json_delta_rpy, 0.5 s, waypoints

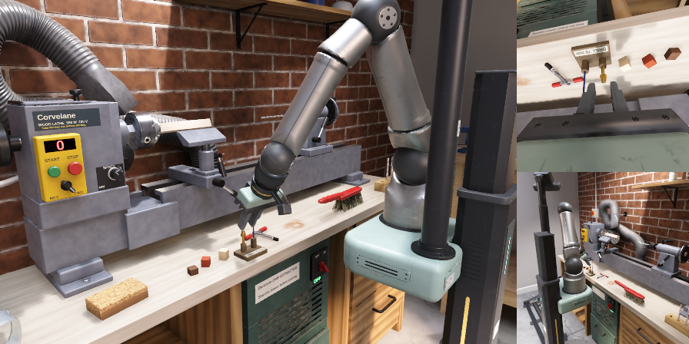R 341 320 99, 53 -6 -85, 10 99 0, 24. Base. Camera -320 955 451, 68 -70 -23, -72 -69 -1

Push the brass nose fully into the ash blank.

{"arm": {"position": {"x": 15.5, "y": -1.1, "z": -25.7}, "rotation": {"roll": 0.0, "pitch": 0.0, "yaw": -0.3}}, "base": {"forward": 0.1, "left": 0.1, "turn_left": 0.0}}
